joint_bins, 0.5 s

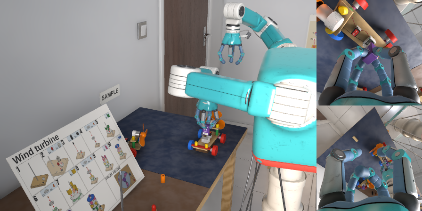R joints 67 91 -25 134 124 -107 -23, 273 -323 331, 0 1 -100, -2 100 1, 0, tips 0 -28 123, 28 0 123, 0 -17 85, -28 0 123. L joints 97 5 -84 86 -87 78 -89, 325 -109 110, -1 0 -100, -99 14 1, 19, tips 0 17 122, 12 0 123, 0 -15 122, -12 0 122. Torso joints 423. Base. Camera 89 1108 689, 32 -87 -37, -94 -34 -1

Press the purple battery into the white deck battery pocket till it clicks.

128 128 128 128 128 128 128 0 128 128 128 128 128 128 128 128 128 128 128 128 121 124 121 124 122 122 127 10 128 128 128 128 128 128 128 128 128 128 128 128 128 128 128 128
